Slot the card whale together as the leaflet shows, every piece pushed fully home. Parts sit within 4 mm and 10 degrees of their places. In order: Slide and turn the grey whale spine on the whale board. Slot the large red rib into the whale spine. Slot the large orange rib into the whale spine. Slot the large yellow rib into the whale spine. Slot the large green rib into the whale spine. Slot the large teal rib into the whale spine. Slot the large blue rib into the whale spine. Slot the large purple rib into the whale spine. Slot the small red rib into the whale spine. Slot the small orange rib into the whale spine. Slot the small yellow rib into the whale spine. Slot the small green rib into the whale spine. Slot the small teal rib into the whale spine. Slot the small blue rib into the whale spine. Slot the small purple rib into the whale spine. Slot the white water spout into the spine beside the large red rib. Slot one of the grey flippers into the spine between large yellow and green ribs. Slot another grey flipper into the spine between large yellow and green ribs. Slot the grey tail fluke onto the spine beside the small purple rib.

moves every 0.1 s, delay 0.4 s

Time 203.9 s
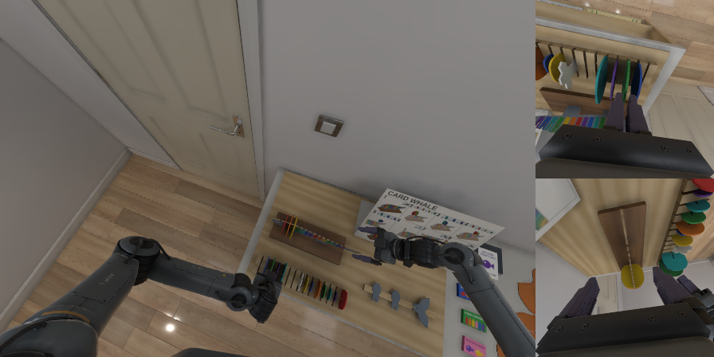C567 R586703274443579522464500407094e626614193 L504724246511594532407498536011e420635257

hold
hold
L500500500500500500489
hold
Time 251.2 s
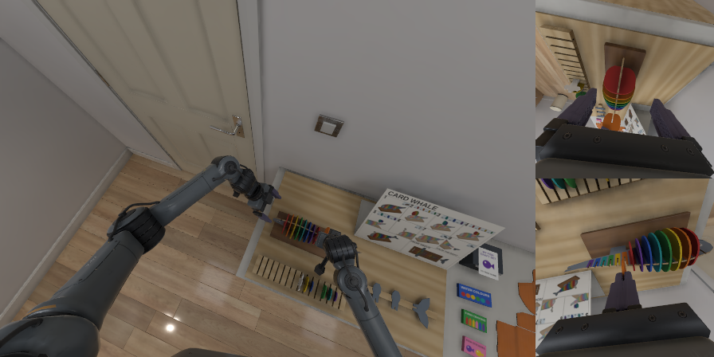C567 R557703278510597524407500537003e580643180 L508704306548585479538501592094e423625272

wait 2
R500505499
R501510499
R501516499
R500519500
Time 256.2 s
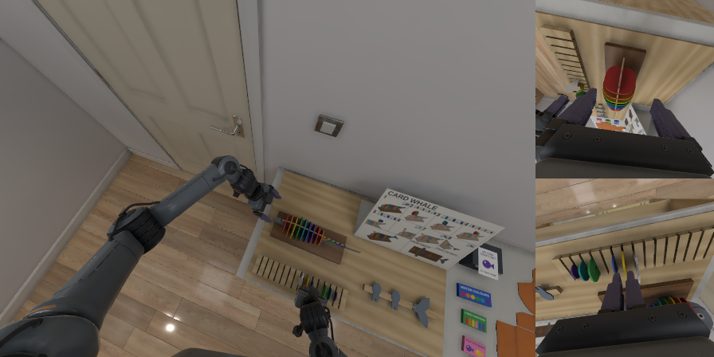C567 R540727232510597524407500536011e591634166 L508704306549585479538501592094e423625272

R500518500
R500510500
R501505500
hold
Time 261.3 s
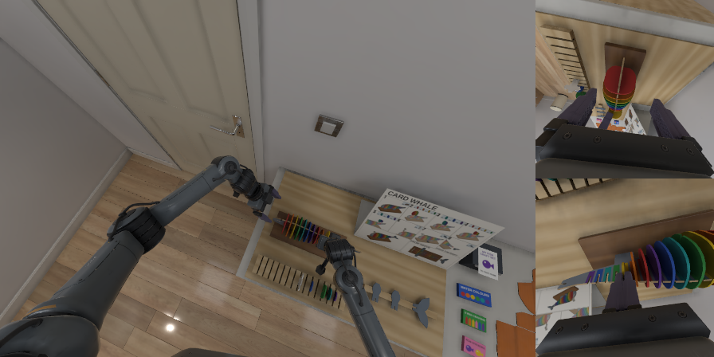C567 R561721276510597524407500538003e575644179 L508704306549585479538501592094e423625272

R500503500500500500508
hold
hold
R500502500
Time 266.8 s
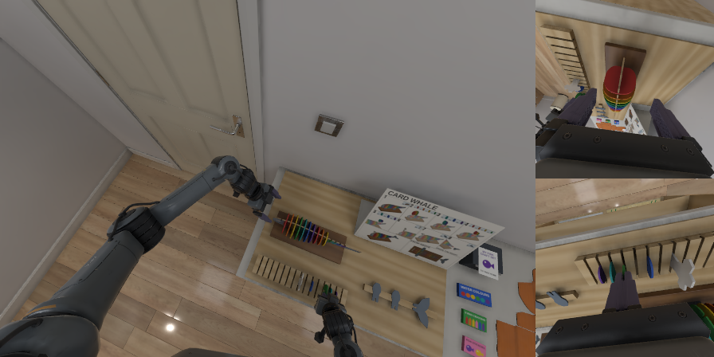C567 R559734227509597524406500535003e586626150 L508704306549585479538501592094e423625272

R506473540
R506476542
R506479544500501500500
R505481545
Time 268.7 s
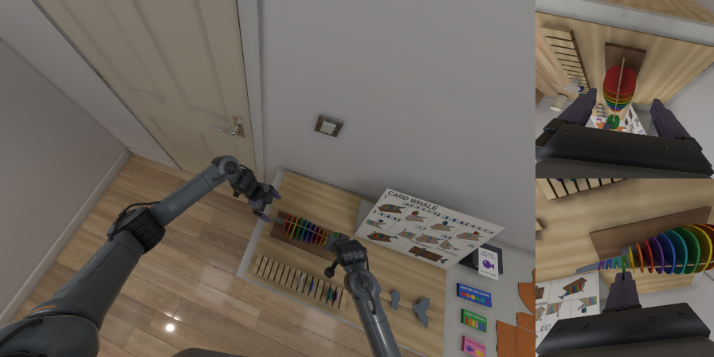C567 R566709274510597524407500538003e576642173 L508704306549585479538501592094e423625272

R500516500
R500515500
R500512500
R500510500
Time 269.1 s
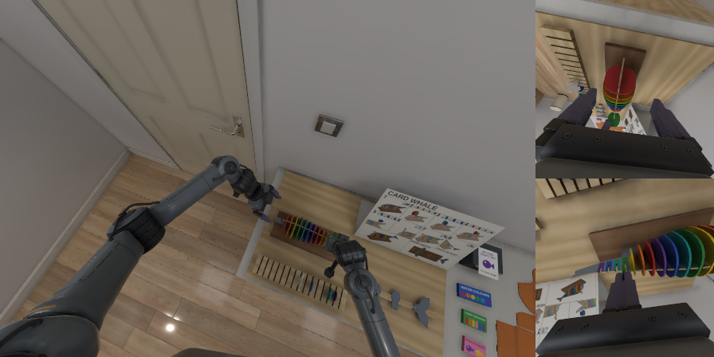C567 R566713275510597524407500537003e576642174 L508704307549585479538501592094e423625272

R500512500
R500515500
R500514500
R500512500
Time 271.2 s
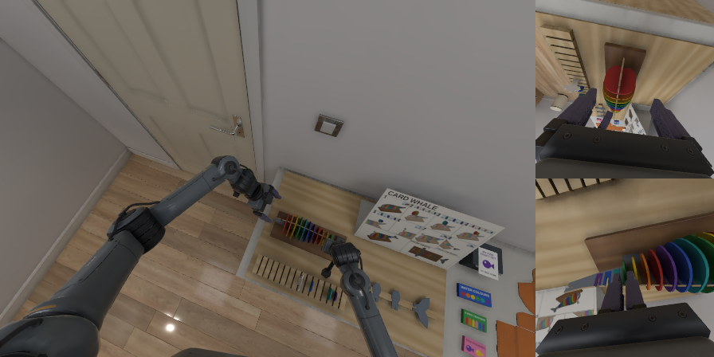C567 R566719273510597524407500537011e576642174 L508704306549585479538501592094e423625272

R498516454
R498518455
R498519455
R499519455
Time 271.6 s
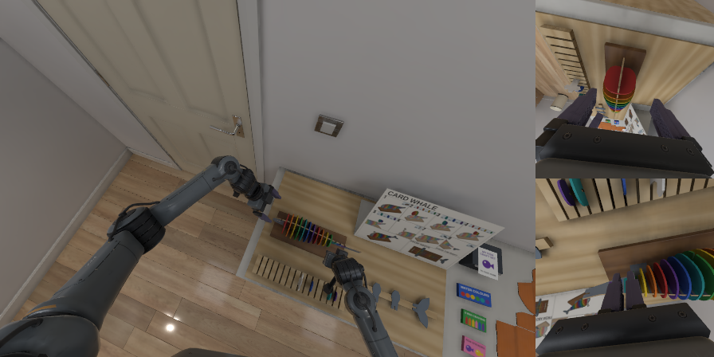C567 R566721257509597524407500536011e581636162 L508704307549585479538501592094e423625272

R499519456
R499517460
R499512469
R499507480500499500500e504493494
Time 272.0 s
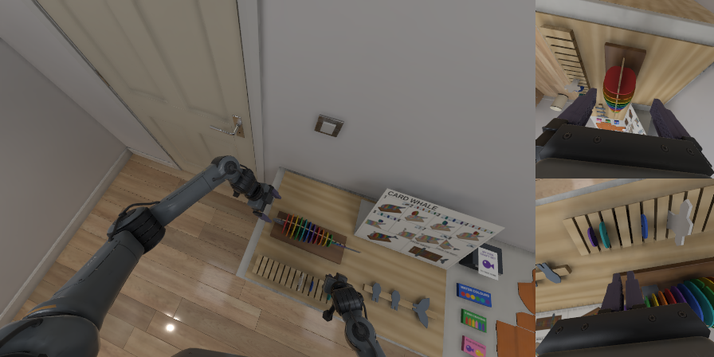C567 R565729237509597524407500536011e584628151 L508704307549585479538501592094e423625272

R500503491
R500501498
hold
hold
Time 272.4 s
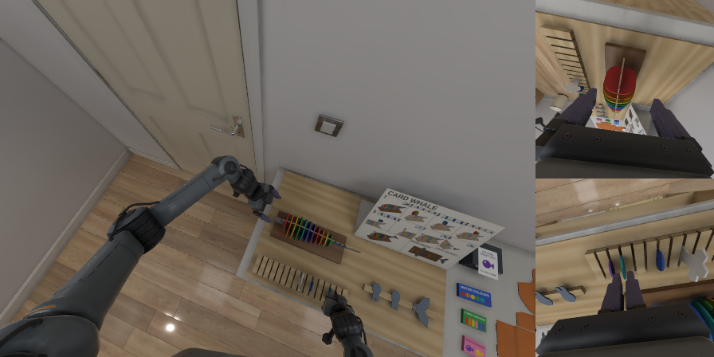C567 R564735223509597524407500536011e585624146 L508704306549585479538501592094e424625272

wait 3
R500507500
R500514500
R499517500
R500515500
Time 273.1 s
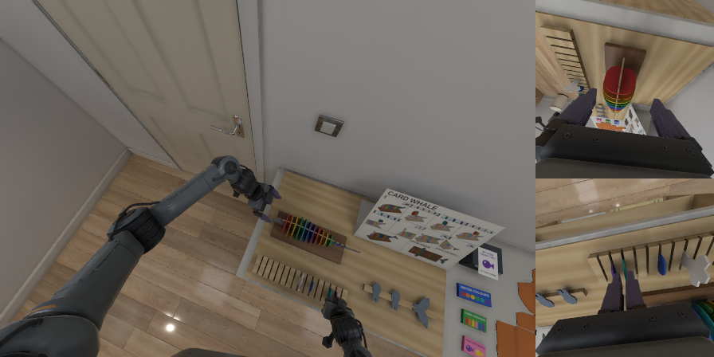C567 R564735223509597524407500535011e585623146 L508704306549585479538501592094e423625272

R500512500
R500508500
hold
hold
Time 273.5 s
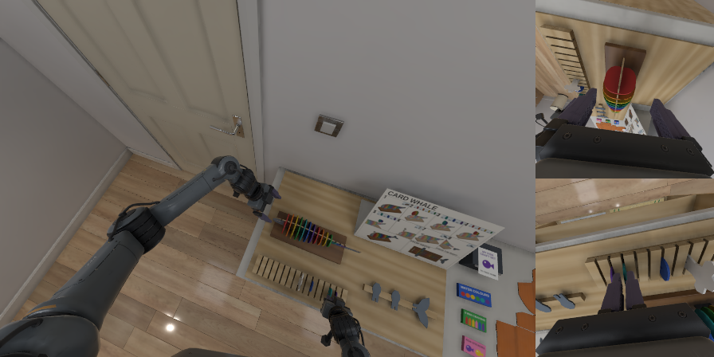C567 R564741223509597524407500535011e583626148 L508704307548585479538501592094e424625272

R500500500500500500489
R500500500
hold
hold
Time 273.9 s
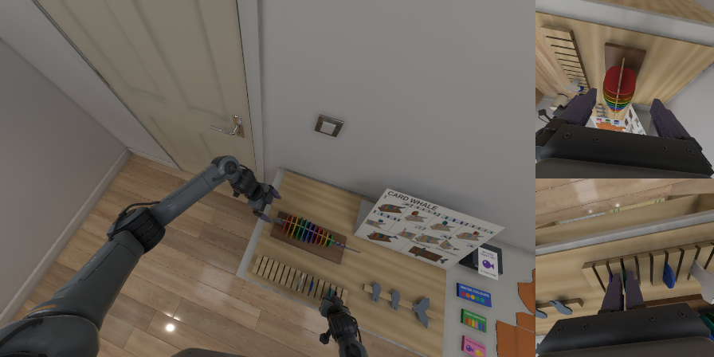C567 R564744223509597524407500536011e582627149 L508704306549585479538501592094e424625272

hold
hold
R500492500
R500484500
R502482503
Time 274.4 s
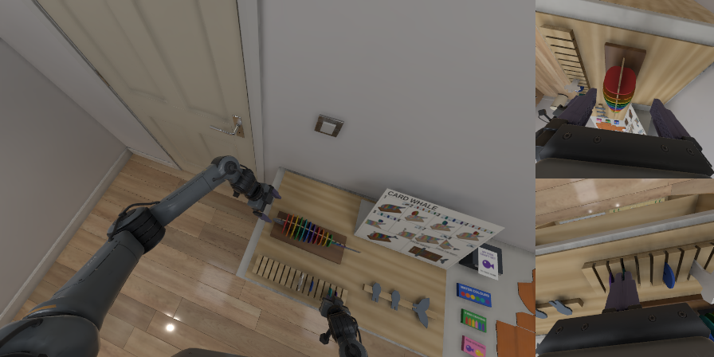C567 R564744223509597524407500536003e582627149 L508704306549585479538501592094e423625272

R503482509
R504477518
R506471526
R507470533
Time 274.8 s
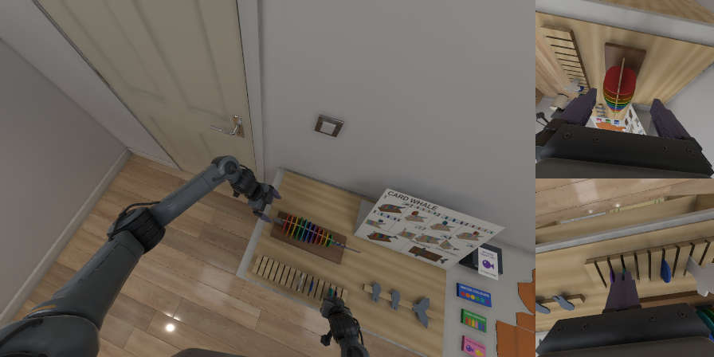C567 R565738223509597524407500535003e584625147 L508704306549585479538501592094e424625272

R507471538
R505473541
R504476543500501500500
R504480544
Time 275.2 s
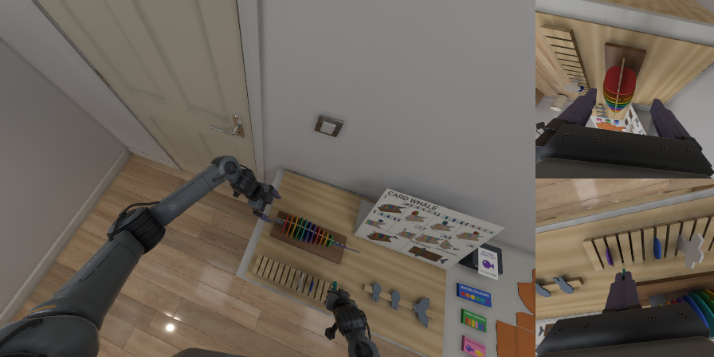C567 R567726234509597524407500536003e587625148 L508704306549585479538501592094e424625272

R505483545
R504487545
R503492543
R502497532
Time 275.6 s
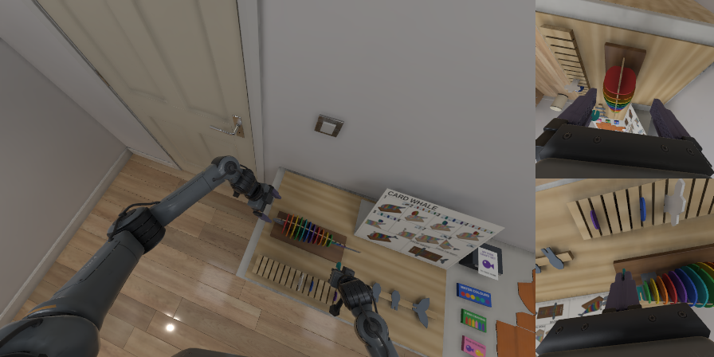C567 R569716252509597524407500536003e583632156 L508704306549585479538501592094e423625272

R502501520
R501502509500501500500
R500501503
hold
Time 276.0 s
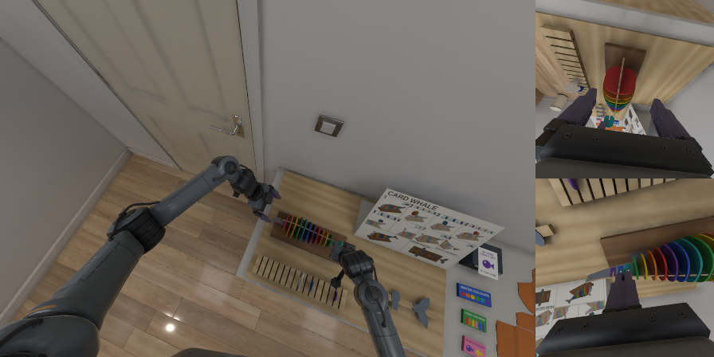C567 R571712270509597524407500536003e577640169 L508704307548585479538501592094e423625272

hold
hold
hold
hold
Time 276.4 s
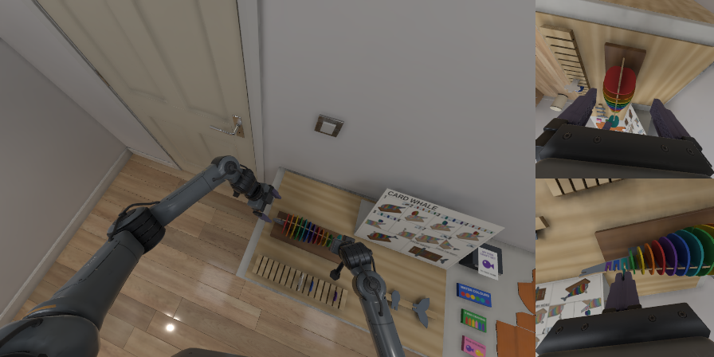C567 R571712273510597524407500537003e576641172 L508704306549585479538501592094e423625272

R501503500
R501507500
R500511500
R500514500
R500514500
R500513500
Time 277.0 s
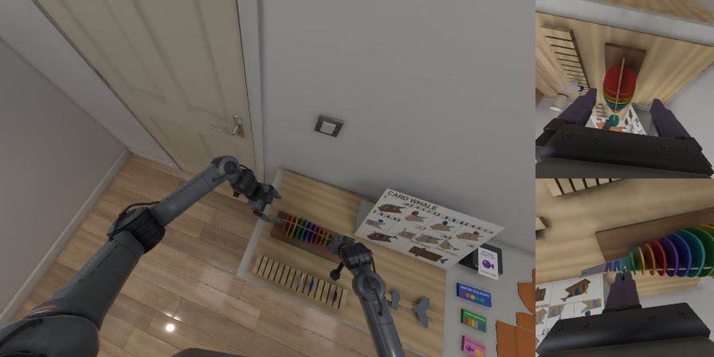C567 R571714273510597524407500537003e577641172 L508704306549585479538501592094e424625272

R500511500
R500510500
R500511500
R500512500
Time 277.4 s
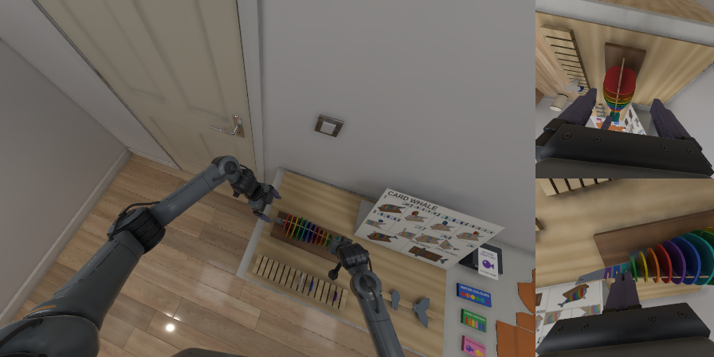C567 R571720273510597524407500537003e578642173 L508704306549585479538501592094e423625272

R500512500
R500511500
R500508500e504500503
R500506500500500500510
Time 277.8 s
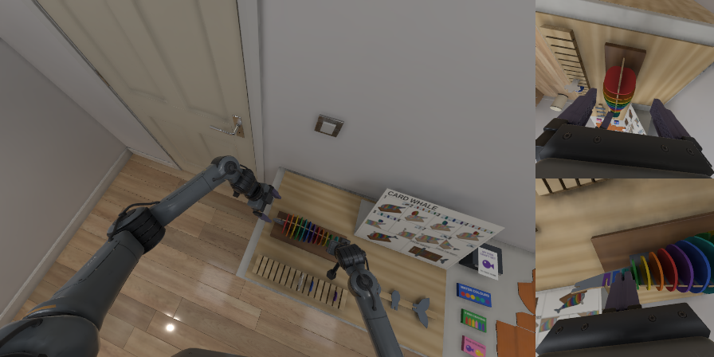C567 R571725273510597524407500537003e578642175 L508704307549585479538501592094e424625272

R500503500500499500508
hold
hold
hold
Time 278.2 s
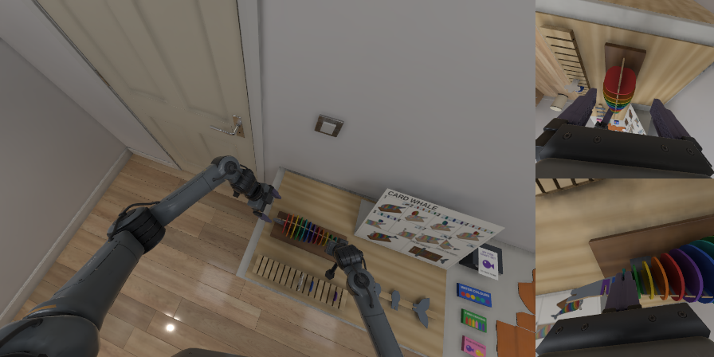C567 R571728273510597524407500537003e579642176 L508704306549585479538501592094e423625272

hold
hold
hold
R500491500
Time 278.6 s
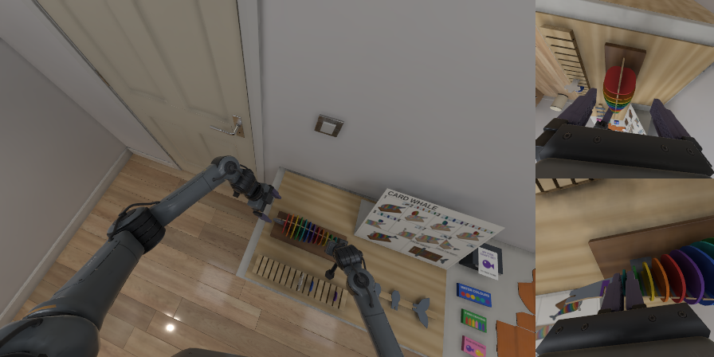C567 R571729273510597524407500536011e579642176 L508704306549585479538501592094e424625272

R500481499
R499477497
R496478492
R488485480
R481493468
R477501460
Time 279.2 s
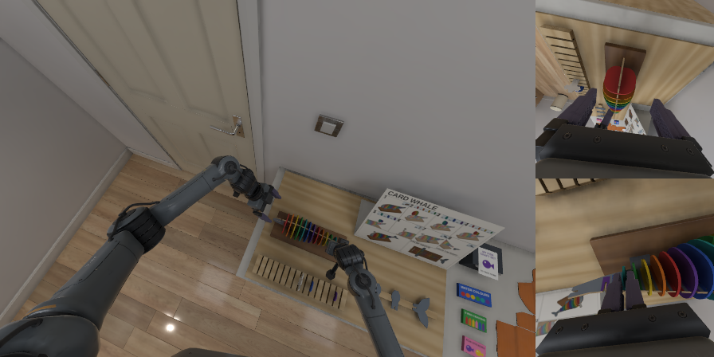C567 R571724272510597524407500536011e579642174 L508704307549585479538501592094e423625272

R476506457
R475510457
R474512457
R475513457
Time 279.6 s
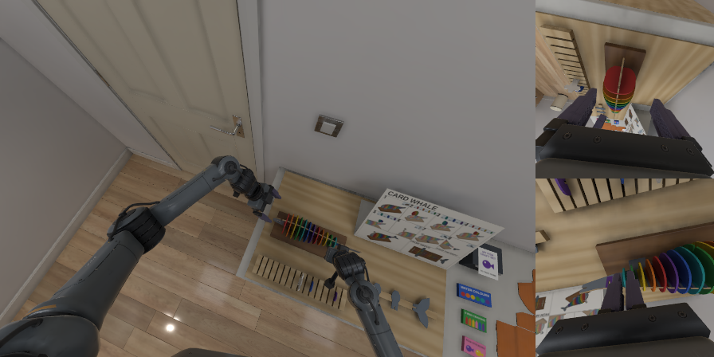C567 R565718262510597524407500536011e584636165 L508704306549585479538501592094e423625272

R477514459500499500500
R481512468
R487508478e498499497
R494504489
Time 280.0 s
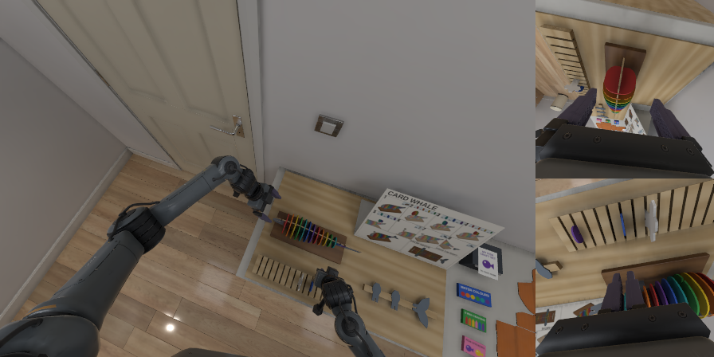C567 R553723242509597524407500536011e591631160 L508704307549585479538501592094e423625272

hold
R499500500
hold
hold
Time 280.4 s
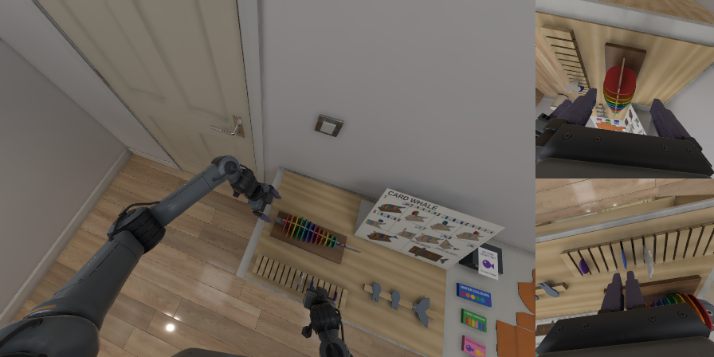C567 R546727230509597524407500536011e590630158 L508704307548585479538501592094e424625272

hold
hold
R500509501
R500518501
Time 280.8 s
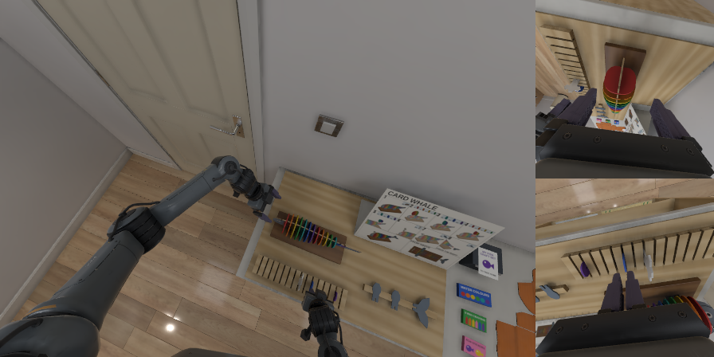C567 R546727229509597524407500536011e590630158 L508704306549585479538501592094e423625272

R499524500
R500526499
R500526499
R500523500
R500517500
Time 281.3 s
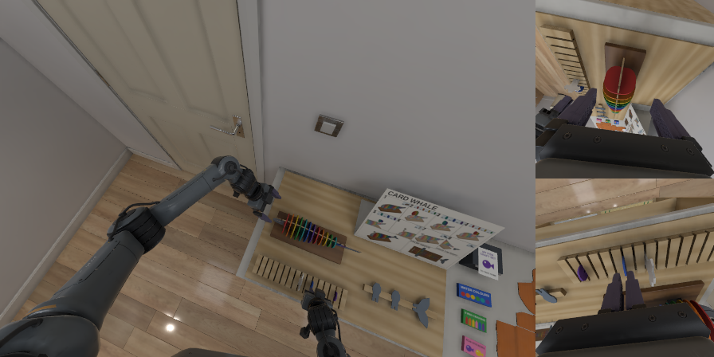C567 R546734230509597524407500536011e587632159 L508704307548585479538501592094e423625272

R500510500
R500504500
hold
R500500500
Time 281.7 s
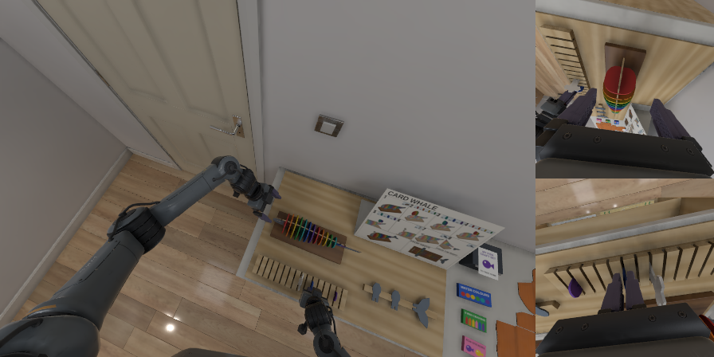C567 R546744230509597524407500536011e583635161 L508704307548585479538501592094e423625272

R500500500500500500489
hold
hold
hold
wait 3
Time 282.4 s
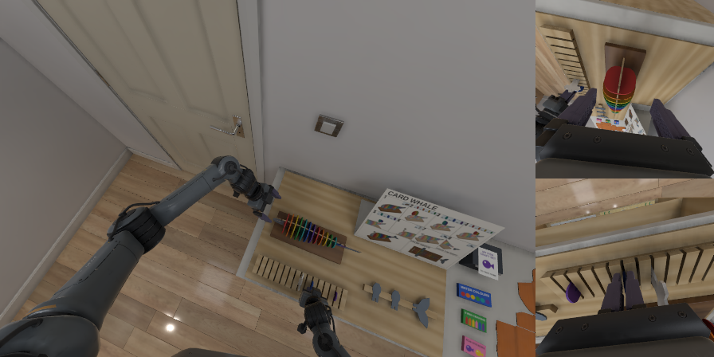C567 R546745229509597524407500536010e582635162 L508704306549585479538501592094e423625272

hold
R500492500
R500484501
R502482503
R504483507
R509478515
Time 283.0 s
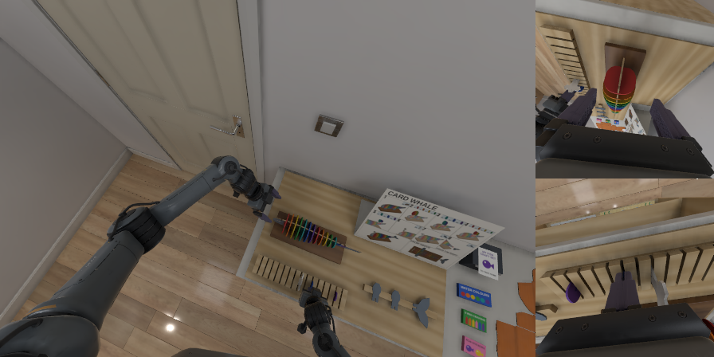C567 R546745230509597524407500536003e583635161 L508704307549585479538501592094e423625272

R513471523e515496504
R518469529e516497506
R522471533
R524475534
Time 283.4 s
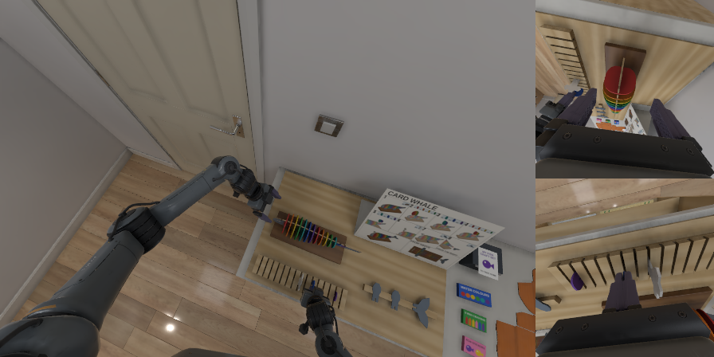C567 R547737232509597524407500536003e586633160 L508704306549585479538501592094e423625272

R525478534
R526480535500501500500
R528483536
R529489535
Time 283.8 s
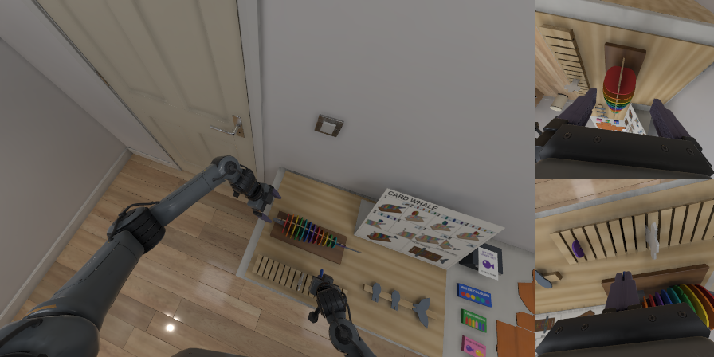C567 R556723245509597524407500536003e591632162 L508704306549585479538501592094e423625272

R527493533
R520497525
R512501516
R506502507
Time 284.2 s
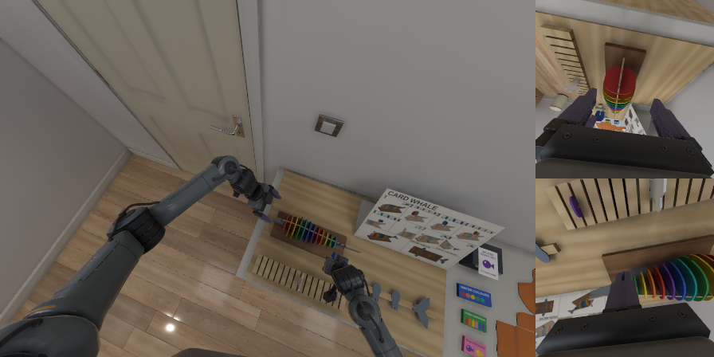C567 R568715261510597524407500536003e583637165 L508704307549585479538501592094e423625272

R502501502
hold
hold
hold
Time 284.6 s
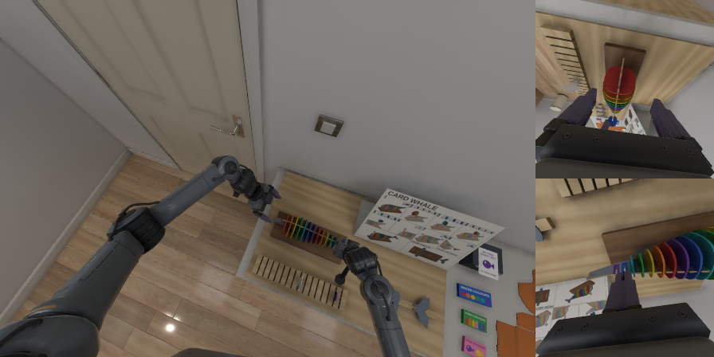C567 R575714271510597524407500536003e578641170 L508704306549585479538501592094e423625272

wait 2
R500506500
R500512500
R500516501
R500517501
R500514500
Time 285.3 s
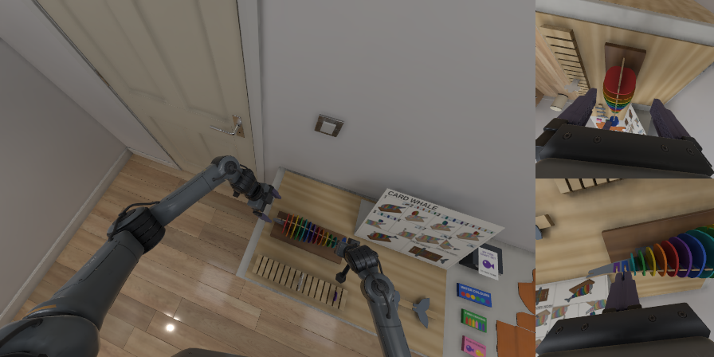C567 R576715271510597524407500536003e578640170 L508704306549585479538501592094e423625272

R500511499
R500510500
R500511500
R500510500
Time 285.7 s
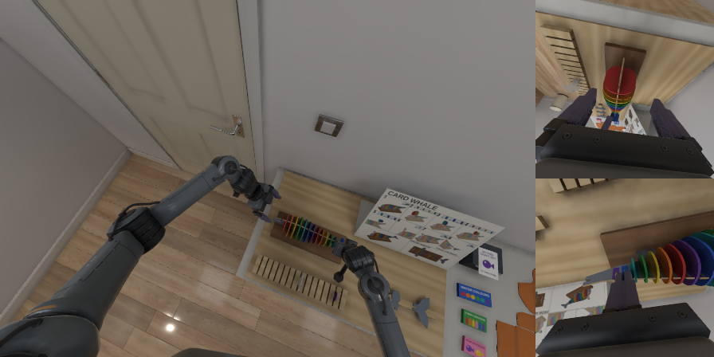C567 R575722271510597524407500536003e580641172 L508704307549585479538501592094e423625272

R500510500
R500508500
R500506500500500500510
R500503500500500500508
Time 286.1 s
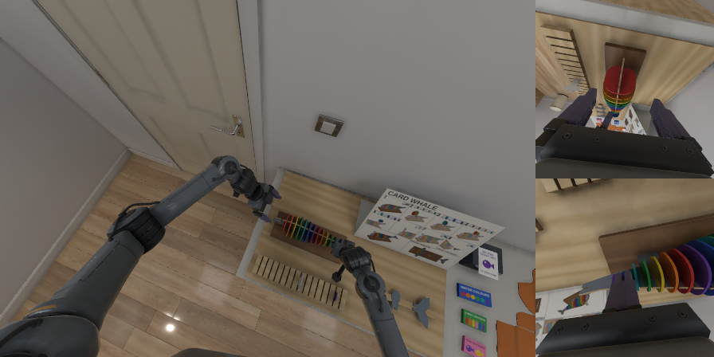C567 R576726271510597524407500536003e580641174 L508704307549585479538501592094e423625272

hold
hold
hold
hold
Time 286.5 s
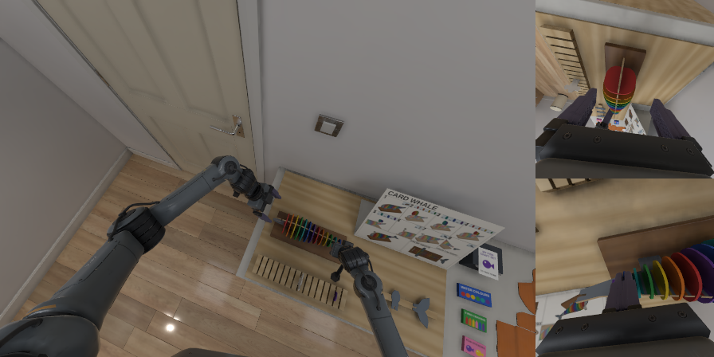C567 R576729271510597524407500536003e580641175 L508704306549585479538501592094e423625272

hold
hold
R500491500
R500483500
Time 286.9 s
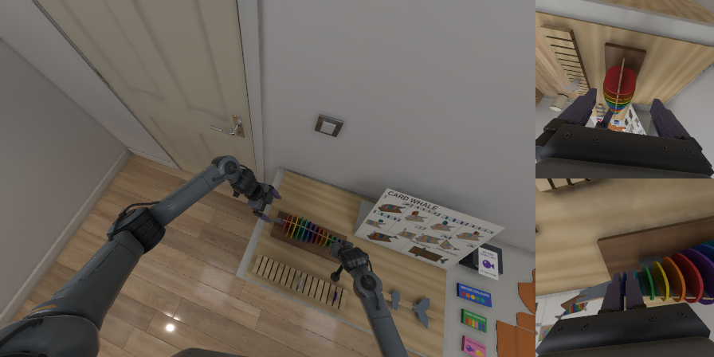C567 R576730271510597524407500536011e580641175 L508704306549585479538501592094e423625272

R499479498
R499480494
R499487484
R497497472e509487476
R496506462
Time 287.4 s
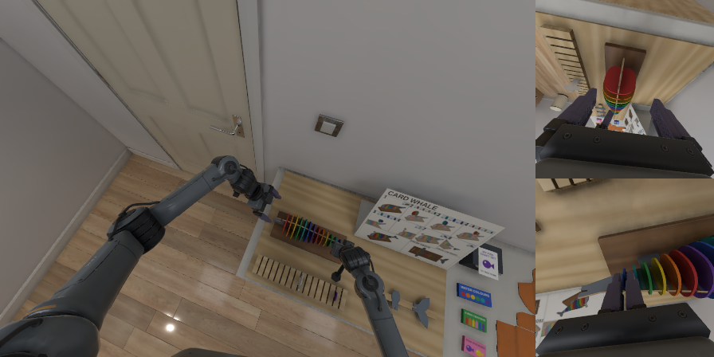C567 R576725271510597524407500536011e580641172 L508704307549585479538501592094e423625272

R496512457
R495517455
R495519455
R496520456
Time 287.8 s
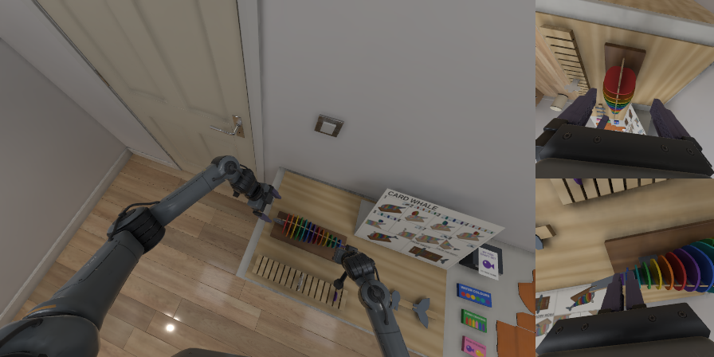C567 R574721262510597524407500536011e583636163 L508704306549585479538501592094e423625272

R496520457500499500500
R495520457
R495518460
R497513470
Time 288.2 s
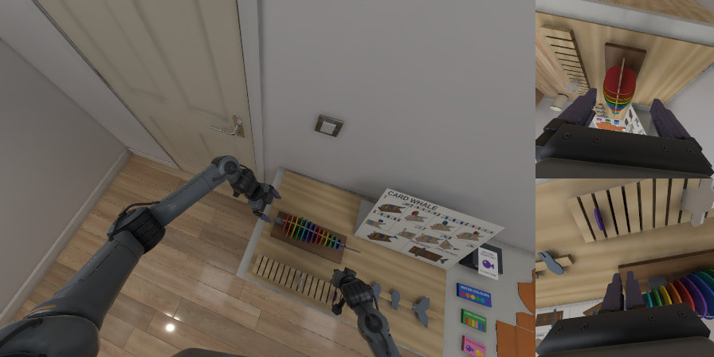C567 R572728242510597524407500536011e586628152 L508704307549585479538501592094e423625272

R498507481
R499503491
hold
hold
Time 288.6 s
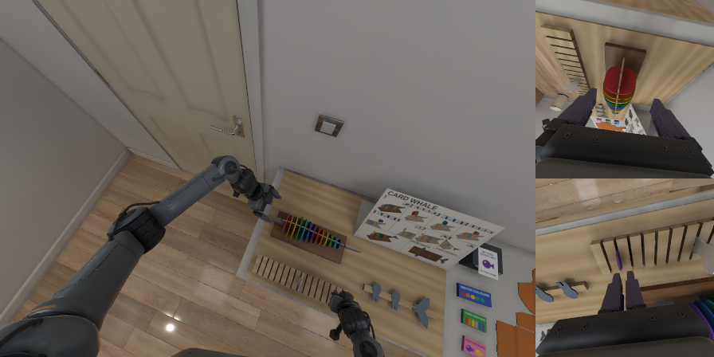C567 R571737224509597524407500535011e586623146 L508704306549585479538501592094e423625272

hold
hold
hold
hold
